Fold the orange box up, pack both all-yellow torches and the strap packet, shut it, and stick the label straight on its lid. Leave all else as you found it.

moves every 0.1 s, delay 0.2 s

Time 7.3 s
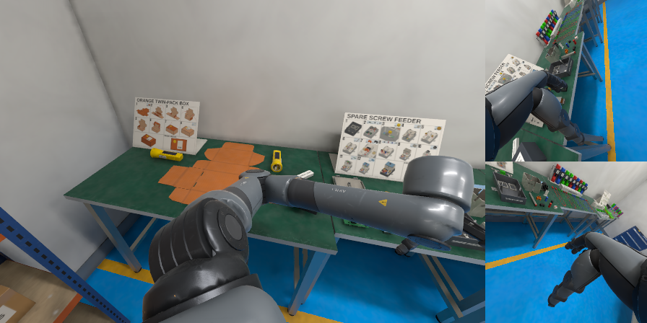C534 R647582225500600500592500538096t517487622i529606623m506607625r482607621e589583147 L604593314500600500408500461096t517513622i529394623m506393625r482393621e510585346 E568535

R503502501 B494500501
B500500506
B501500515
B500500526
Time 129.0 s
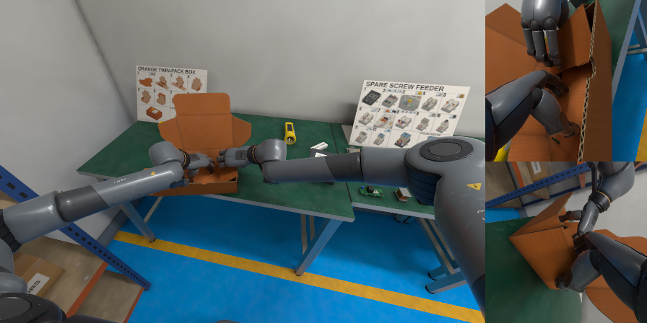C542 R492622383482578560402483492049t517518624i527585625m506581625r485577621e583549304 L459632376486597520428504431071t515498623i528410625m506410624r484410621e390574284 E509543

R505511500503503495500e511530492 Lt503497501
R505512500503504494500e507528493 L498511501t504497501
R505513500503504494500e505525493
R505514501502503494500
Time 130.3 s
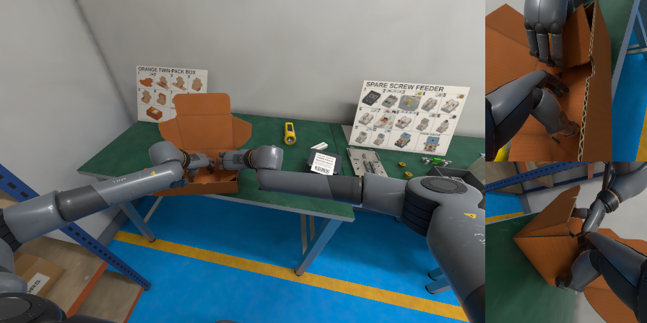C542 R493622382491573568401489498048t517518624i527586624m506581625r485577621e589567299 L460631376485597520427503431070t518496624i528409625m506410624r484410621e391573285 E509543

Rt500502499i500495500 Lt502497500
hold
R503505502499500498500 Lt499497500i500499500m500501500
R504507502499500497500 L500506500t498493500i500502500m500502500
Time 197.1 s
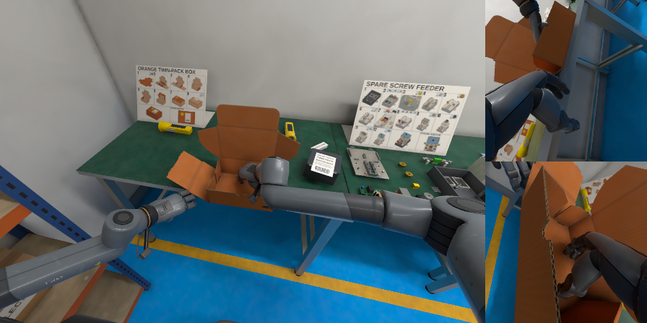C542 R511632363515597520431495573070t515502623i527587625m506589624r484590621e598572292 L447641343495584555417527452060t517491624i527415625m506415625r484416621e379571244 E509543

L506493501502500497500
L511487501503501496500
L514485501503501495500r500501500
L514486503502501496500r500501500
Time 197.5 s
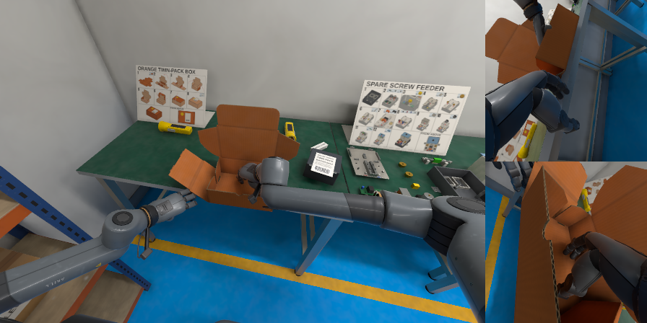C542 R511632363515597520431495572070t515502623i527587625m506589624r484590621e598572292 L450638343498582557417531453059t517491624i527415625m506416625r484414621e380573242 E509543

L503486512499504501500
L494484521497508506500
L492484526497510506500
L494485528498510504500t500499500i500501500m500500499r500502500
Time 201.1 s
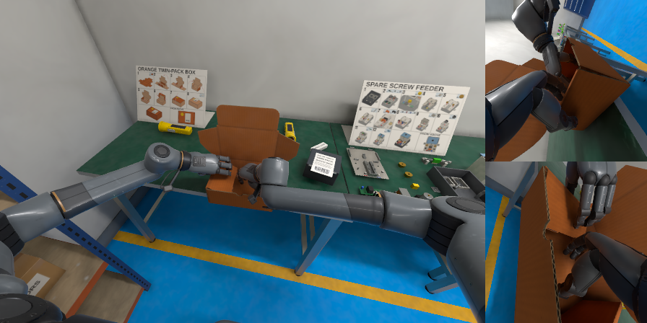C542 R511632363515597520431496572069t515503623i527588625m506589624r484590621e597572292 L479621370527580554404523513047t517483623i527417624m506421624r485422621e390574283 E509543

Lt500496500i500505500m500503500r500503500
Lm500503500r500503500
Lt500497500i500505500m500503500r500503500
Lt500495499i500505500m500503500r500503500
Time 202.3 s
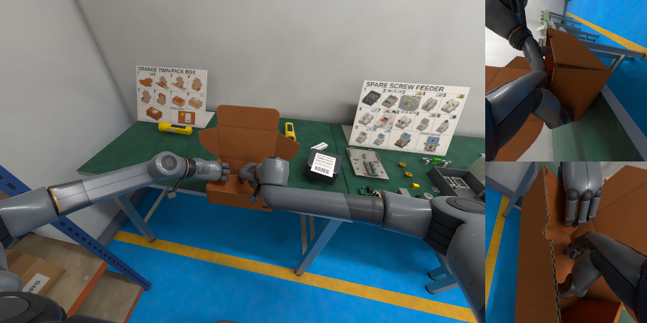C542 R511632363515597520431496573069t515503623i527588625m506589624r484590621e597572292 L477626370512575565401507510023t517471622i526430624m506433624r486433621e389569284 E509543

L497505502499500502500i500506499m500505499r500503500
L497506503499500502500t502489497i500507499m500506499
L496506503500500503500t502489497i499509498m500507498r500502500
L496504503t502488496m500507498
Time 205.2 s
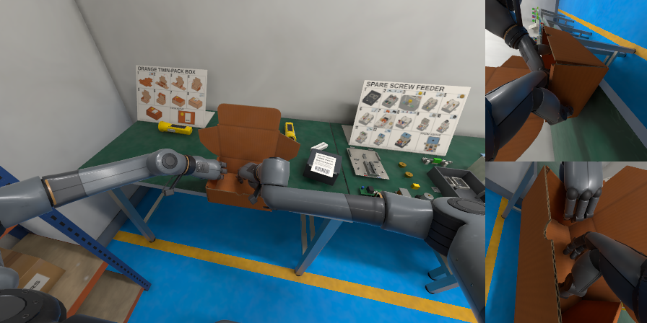C542 R511631363514597521431494572069t515503623i527588625m506589624r484590621e598572292 L475624371507576565401501510004t518463622i524443623m506442624r486440620e389564286 E509543

L501508500501500503500t499484494i500502499m500508496
L502509500500500503500t499487495i500501500m500507497
L502511500499500503500t499488496
L501514500499500503500t500489496i501500500r500501500
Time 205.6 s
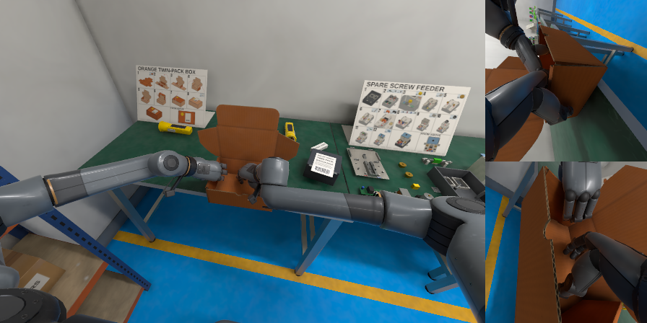C542 R511632363515597520431496573069t515504623i527589625m506589624r484590621e598572292 L476626371505575566401497510005t517463622i525442623m506442624r486441620e390563287 E509543

Lt501490497i501500500m500505498
L500511501i501500500
Lt503490497i501500500
Li501500500
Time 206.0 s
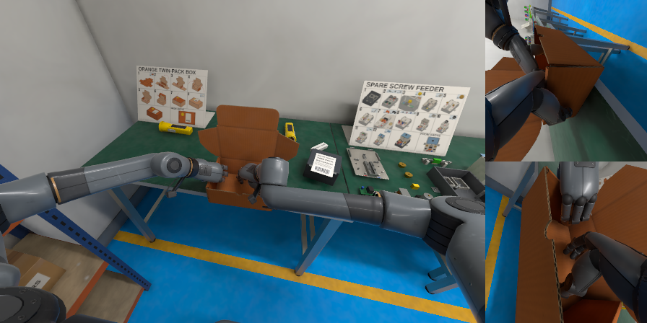C542 R511632364515597520431496573069t515504623i527589625m506589624r484590621e597572293 L476627371503574567401495510006t514464622i525441623m506443623r486442620e390563288 E509543

R502508500 Lt505487496i500505498
R503496499 L500508500t506477491i499510496m500508497r500502500
R503481498 L500507500t506472488i499512495m500509496r500502499
R504463497501499502500t501499500 L500506500499499502500t506472487m500509496r500503499
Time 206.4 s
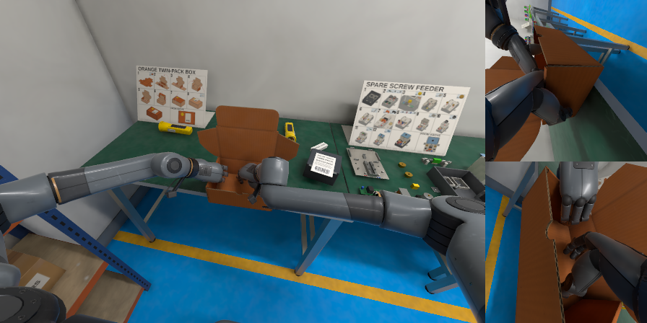C542 R512631362516597519431497573069t516504623i527590625m506589624r484590621e598571292 L476628371503574567401495510005t515464622i524443623m506443623r486442620e390563288 E509543

R505454492502498505500t500497500i500502500m500503500r500502500 L499505499i499511496m500510496
R508453487504499507500t500492500i501507500m500508500r499507500
R508456484506501508500m500507500e525487482 L499504499t507473487i499512495
R507469480509508510500e520502480 L499503499
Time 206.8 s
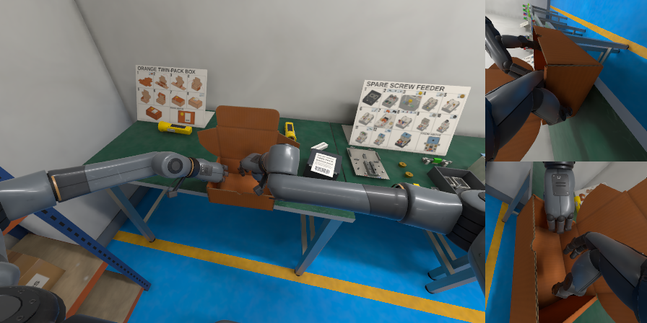C542 R514613359509597523431489571075t516501623i528592625m506593624r483593621e606564288 L476627371502575567401494510004t515463622i524443623m506443623r486442620e390562288 E509543

R506482478511515511500 L498502499499500501500
R506491477512520512500
R505495478512521511500 L499501499
R502497486508513507500 L499501500500499501500t506479492i499510496m500509496r500501500
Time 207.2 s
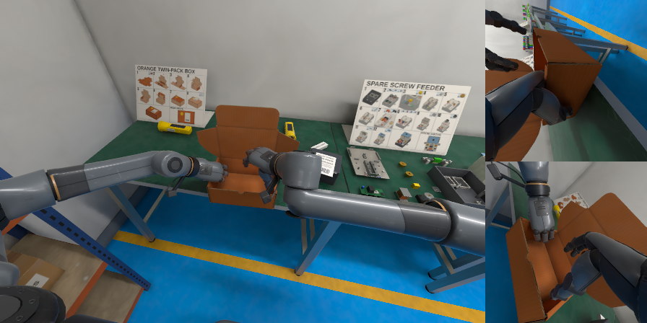C542 R516602349499592539453465581084t516496623i528596625m506597624r483597621e613570279 L476627371501575566401493510004t516463622i525442623m506443623r486443620e390562288 E509543

Lt505482493i499508497m500508496
R499501500500501500500 Lt505482493m500508497
R500502500
Lt506478491i499510496m500508496
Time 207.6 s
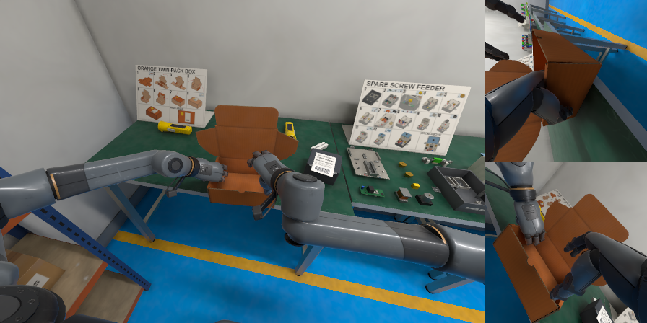C542 R517602347499590544461459582084t516496623i528596625m506597624r483597621e612576276 L475627371500575566401492509004t517463622i525442623m506443623r487443620e390561288 E509543

Lt506475489i499512495m500509495r500502499
Lt506473487i499514494m500510495
R500499500 L500502500
R500497500e501495500 Lt507472487m500511495e501502499
R500493500e500491500 Li499514494e501501499
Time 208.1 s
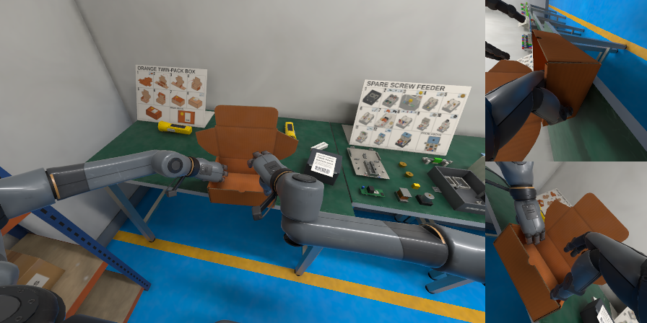C542 R517602346499590544461459583084t516496623i528596625m506597624r483597621e612576276 L475627371500575566401492509004t517463622i525442623m506443623r487443620e390561288 E509543

R500490501e500488500 Le502497500
R500487500e500486500 Le502495501
R500484500e500484500 Le503494501
R500482500e500482500 Le503494501
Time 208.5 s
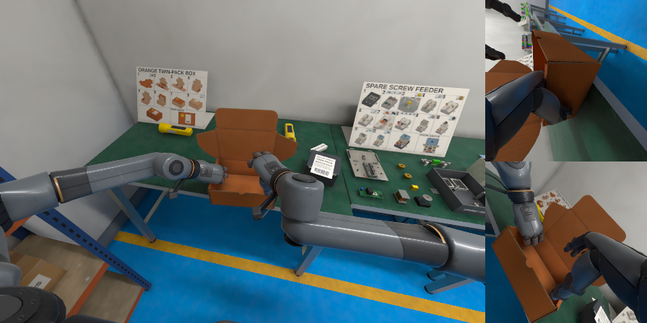C542 R517602347499590544461459583084t516496623i528596625m506597624r483597621e613575276 L475631371500575566401492509004t517463622i525442623m506443623r487443620e391564288 E509543

R500481500e500481500 Le504494500
R500481500e500480500 Le504494500
R500481500e500481500 Le504494500
R500482500e500482500 Le504494500
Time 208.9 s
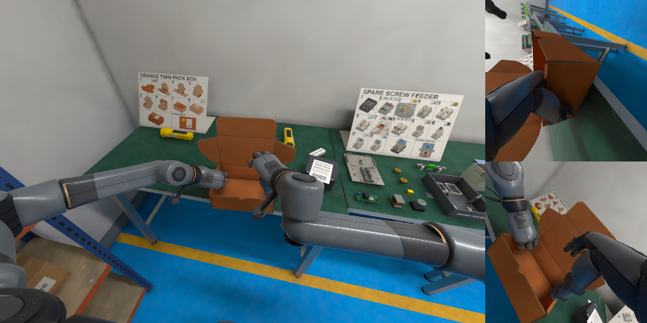C542 R517602347499590544461459583084t516496623i528596625m506597624r483597621e613574276 L475639371500575566401492509004t517463622i525442623m506443623r487443620e392569288 E509543

R500484501e500483500 Le504495499
R500486501e500486500 Le504496499
R500489500e500489500 Le503498499
R500493500e500492500 L500501500e502499499
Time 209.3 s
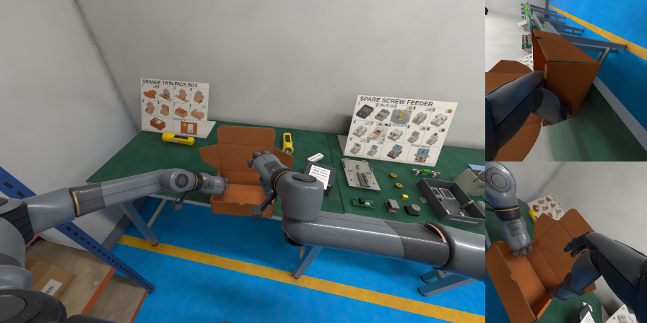C542 R517602347499590544461459583084t516496623i528596625m506597624r483597621e613575276 L475647371500575566401492509004t517463622i525442623m506443623r487443620e394574288 E509543

R500496500 Le501498500
Li499515494r500501500
R500500500
hold
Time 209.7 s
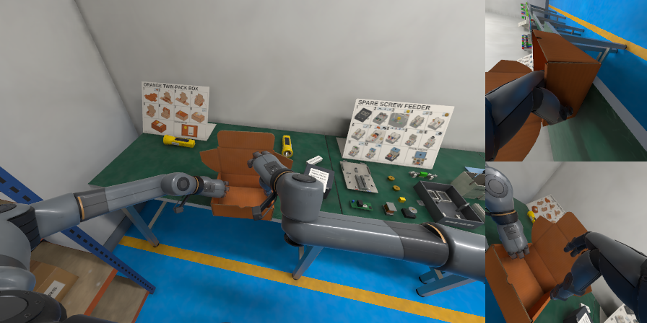C542 R517602346499590544461459583084t516496623i528596625m506597624r483597621e613575276 L475650371500575566401492509004t517463622i525442623m506443623r487443620e395576288 E509543

hold
B501500500
B508500500
R500500501 B521500500
B535500500
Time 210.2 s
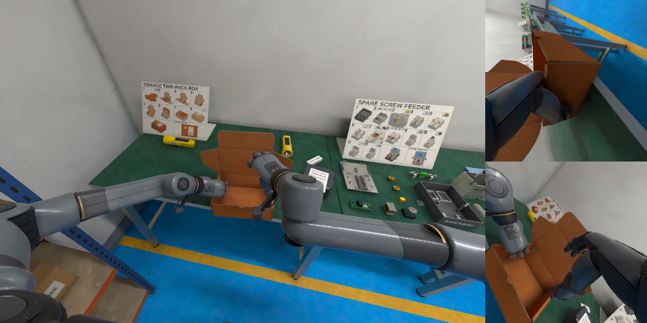C542 R517602347499590544461459582084t516496623i528596625m506597624r483597621e613576277 L475649371500575566401492509004t517463622i524442623m506443623r487443620e395576288 E509543

B546500499
Lt507476490i499513495m500510496 B554500499
Lt507480492i499511495m500508496r499500500 B559500499
Lt507477490i499513495m500509496 B560500499
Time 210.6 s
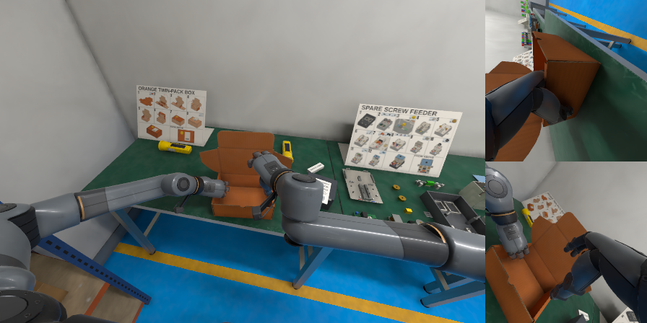C542 R517602347499590544461459583084t516496623i528596625m506597624r483597621e613575276 L476649371500575566401492509004t517463622i525442623m506443623r487443620e395576288 E509543

Lt506473488i499514493m500510495r500503499 B558500499
Lt506472487i499515493 B554500499
Li499516493m500511495 B546500499
B534500499
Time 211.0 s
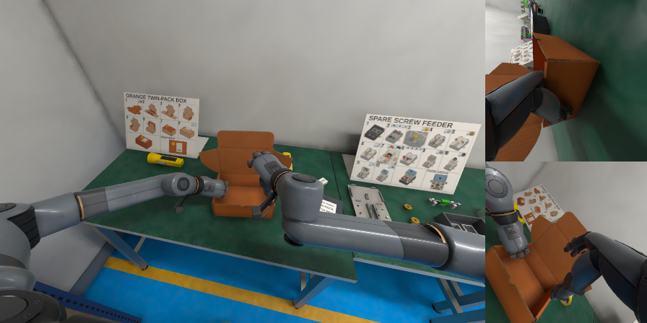C542 R517602346499590543461460583084t516496623i528596625m506597624r483597621e612575276 L475649370500575566401492509003t517463622i525442623m506444623r487445620e394576288 E509543

B521500500
hold
hold
hold
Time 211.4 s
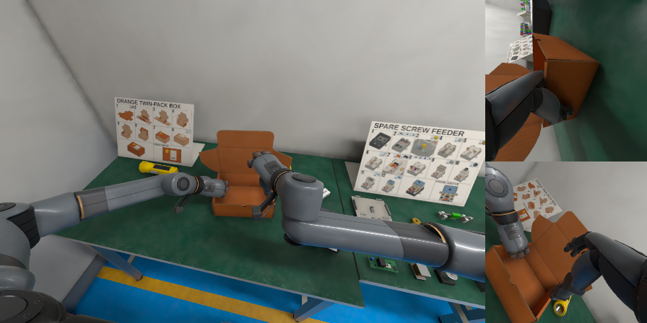C542 R517602346499590543461460583084t516496623i528596625m506597624r483597621e612575276 L475649370500575566401492509003t517463622i525442623m506444623r487445620e394575288 E509543

hold
hold
hold
hold
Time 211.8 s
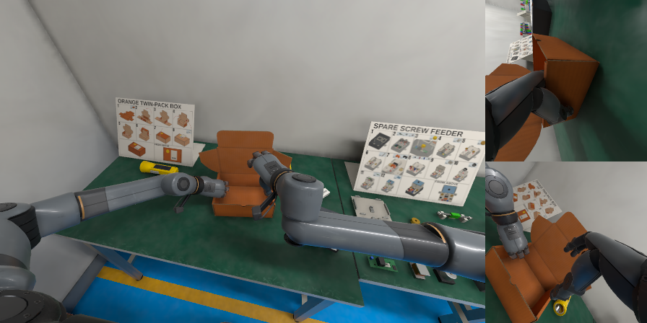C542 R517602347499590544461459583084t516496623i528596625m506597624r483597621e613575276 L475649370500575566401492509003t518463622i524442623m506444623r487445620e395576288 E509543

R498498501501501501500 L499500500
R491488507506504504500 L495500499
R483478514512508507500 L490500498
R478473517515510508500 L488500498
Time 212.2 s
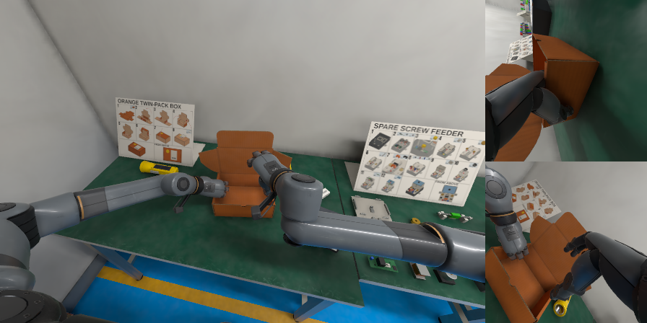C542 R515600348498588547464455582084t516496623i528596625m506597624r483597621e611577277 L475649370500575566401492509003t518463622i525442623m506444623r487445620e394575288 E509543

R477473517516510508500 L487500498
R478473517516510508500e470510519 L488500497
R480475515514509508500e471506518 L490500497t505475490i499514494m500509496
R488485509509506505500 L494500498t506472487i499516493m500510495
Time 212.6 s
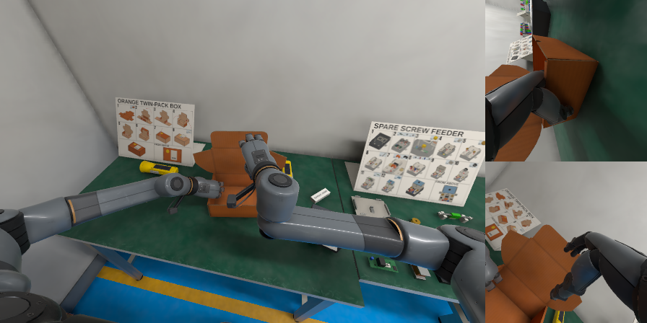C542 R505586357496573568485432572084t516496623i528596625m506597624r483597621e598583285 L469649369500575566401492509003t518463622i525442623m506444623r487445620e392576284 E509543

R496495503 Lt505475490i499515494m500509496
L500500500t505476490i499514494r500501500
Lt505480492i499512495m500508496
Lt505481492
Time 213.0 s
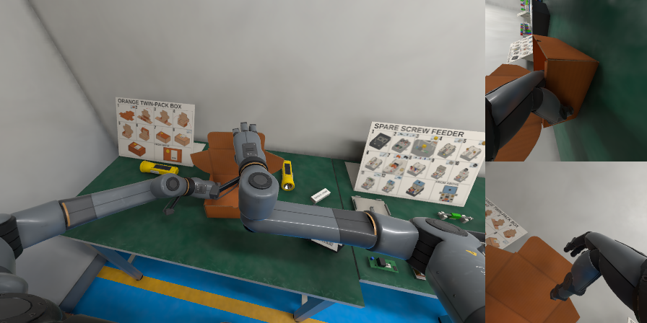C542 R502583359497569572490428568084t516496623i528596625m506597624r483597621e593584288 L468649369500575566401492509004t518463623i525442623m506444624r487445620e391576282 E509543

Lt504481493i499511496
R500502511501501501500 Lt504478491i499513495
R501504530504504502500 Lt505475489i499515494m500509496r500502499
R501506541506506503500e486499509 Lt505471487i499516493m500510495
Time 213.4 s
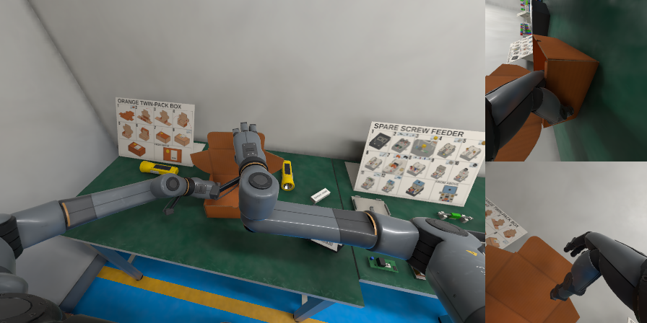C542 R502584361497569573491427568084t516496623i528596625m506597624r483597621e593585288 L468649369500575566401492509004t518463623i525442624m506444624r487445620e391576283 E509543

R500508541506506503500e485498509 Lt505478491i499513494m500508496
R500509534506504502500 Lt504481493i499511496r500501500
R500511524505503502500 Lt504479492i499512495
R500514515504502501500 Lt505476490i499514494m500509496
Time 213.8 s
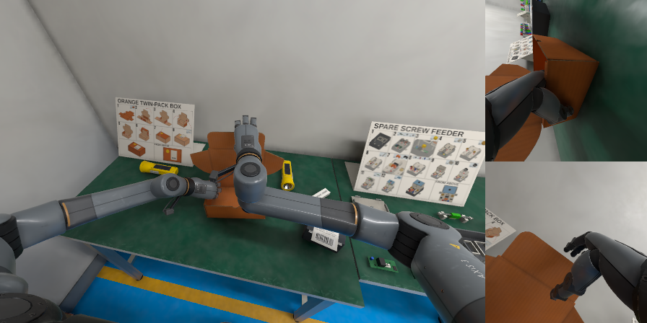C542 R503587377500562578499422562084t516496623i528596625m506597624r483597621e586585291 L468650368500575566401492509004t518463623i525442623m506444624r487445620e391576282 E509543

R500516508504500500500 Lt505473488i499516493m500510495r500503499
R500513504503499500500 Lt504480492i499512495m500508496r500502499
R501506501 Lt504481493
Lt504478491i499513494
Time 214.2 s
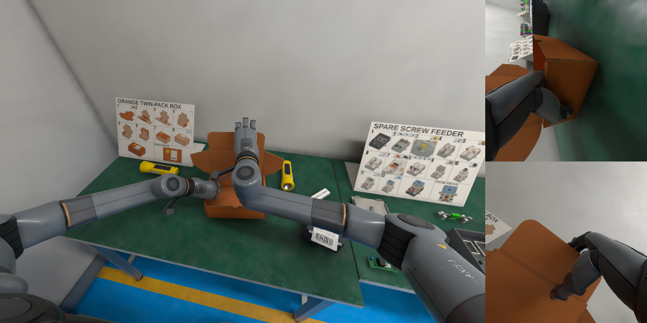C542 R503593382501558582500418558084t516496623i528596625m506597624r483597621e584587291 L468649369500575566401492509004t518463623i525442623m506444624r487445620e391576282 E509543

Lt505475489i499515494m500509496
Lt505472487i499516493m500510495r500502499
Lt504478491i499513495m500508496
Lt504481493i499511496r500501500
R500499500
Lt504479492i499512495
Lt504481493m500507497r500502499
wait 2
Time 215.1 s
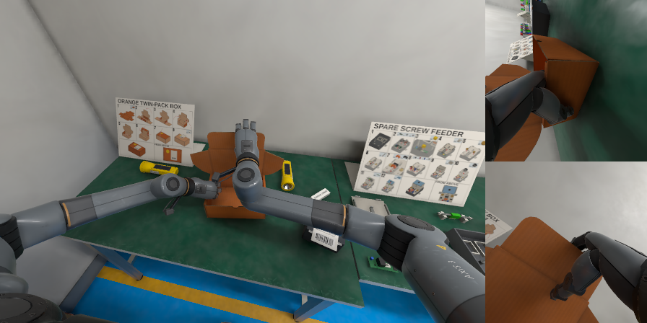C542 R503593382501558582500418558084t516496623i528596625m506597624r483597621e584587291 L468649369500575566401492509004t518464623i524442624m506444624r487445620e391576282 E509543

R500501502502501500500t500506500i500496500m500495500r500496500
R500501504504500500500
R500502505504500500500t500506500i500496500m500495500r500496500
R500501505504500500500t500507500i499494500m500493500r501494500
R500502506504500500500t500503500i499490500m500489500r501489500
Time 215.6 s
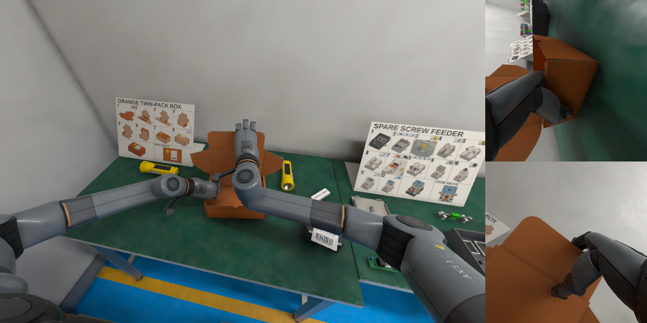C542 R503593384501554584500416554074t517502623i528593625m506592624r483593621e583587291 L468649369500575566401492509004t518464623i524442624m506444624r487445620e391576282 E509543

R500503507504500500500t500500501i499489500m500490500r501489500
R500503508504500500500t500506501i500501500m500501500r500497500
R500505510504500500500t501509500i500503500e496497504
R500507512503500500500t501512500i500499500m500502500r500500499 L500501500t504477491i499513494m500508496
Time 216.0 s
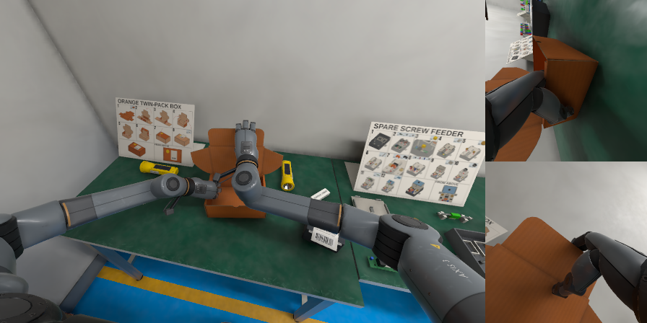C542 R503594387501549587501413549063t516504624i527584625m506583624r484583621e581587292 L468649369500575566401492509004t518464623i524442624m506444624r487446620e391576283 E509543

R501507512503500500500t501511499r500498500 Lt504474489i499515493m500509495
R500508512504500499500t501511500m500497500 Lt504471487i499516492m500510495r500502499
R501509513504500499500i500493501
R501511513504500500500t501510500 Lt505472487
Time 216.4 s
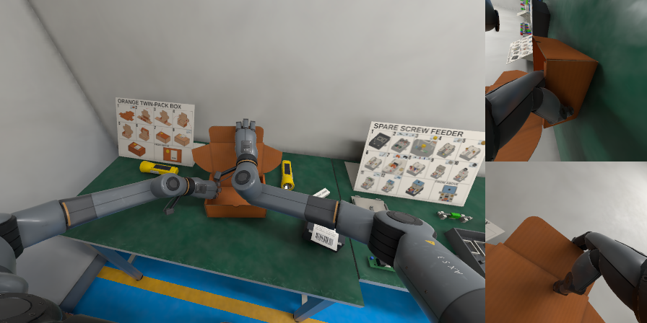C542 R503595392501544590501410544059t517511624i527589624m506584625r484583621e579586294 L468649369500575566401492509003t517463623i524442623m506444624r487446620e391576283 E509543

R500512512504500500500t501509499i499492500
R500513512503500499500t501508499m500499500
R501514510502500499500t500506499i499492500
R500515505t500505500i499493501m500498500
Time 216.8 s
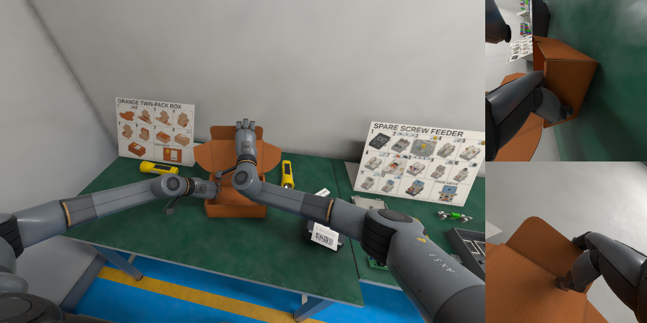C542 R503597397501540592501408540049t518520623i527587624m506584625r484582621e575586295 L468649369500575566401492509003t517463623i525442623m506444624r487446620e391576283 E509543

R499516500t500504500i499492501
R498515493t501512498i499485500m500491499r500496500
R498511493t501512497i499484499m500490499r501491500
Rt500512496i499485498m500490498r501490500
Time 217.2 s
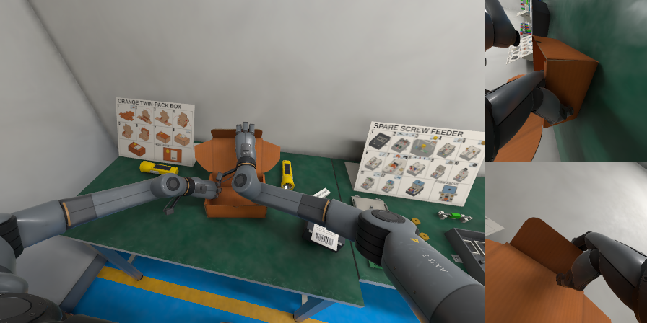C542 R502602396501539592501408539032t518530622i526578625m506578624r484580621e574588294 L468649369500575566401492509003t517463623i525442623m506444624r487446620e391576283 E509543

Rt498486502i500499500m500499501r500497500
R500500501500500500500m500502501 L500500501500500500500
Ri500504501
Rt500494501i500501501
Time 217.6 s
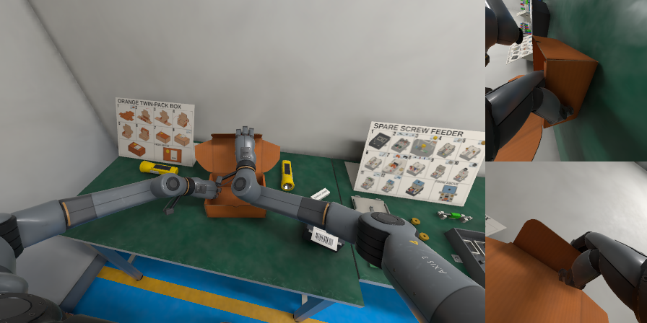C542 R503602396501538592501408538037t517522623i526576624m506574624r485575621e574588294 L468649369499575566401492509003t518463623i525442623m506444624r487446620e391575283 E509543

R499503500 L500501500
hold
Ri500497500 Lt504474488
R499506498499500499500i500496500 Lt504475489i499515493m500509495
R498511495498500499500t500499500i500497500m500502500r500501500 L500502500t504477490i499515494m500509496r500501500
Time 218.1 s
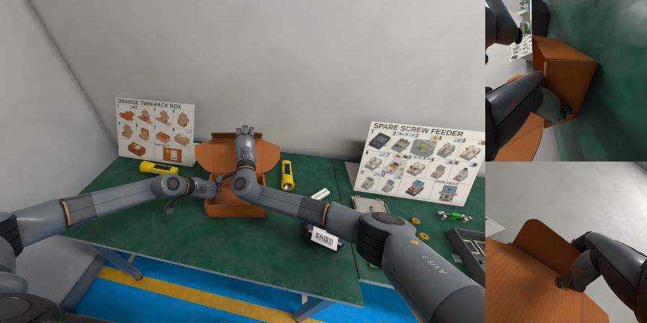C542 R502602395501538592501408538042t517518624i526578625m506575624r485575621e574588294 L468649369499575566401492509003t518463623i525442623m506444624r487446620e391575283 E509543

R497513491498500499500t500493500i500503500m500507500r499507500 L500502500501501499500t504478491i499514494
R496511487498500499500t500490500i501508500m500510500r499507500 Lm500508496
R498508487498500499500i501508500r499509499 Lt503478491r500502499
R499506489i501506499r499507499
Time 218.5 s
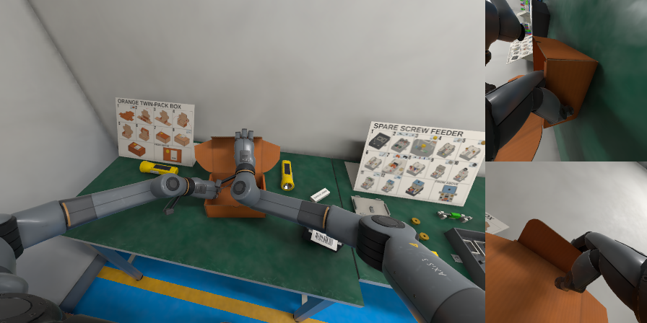C542 R502605392501540592501408540052t517513624i527582625m506581625r484581621e575590292 L468649369500575566401492509004t518463623i525442623m506444624r487445620e391576282 E509543

R500506490499500500500 Li499513494
R500505490r500500501
R499505490i500498500r500498501
R500506490i500497501m500497500r500496500
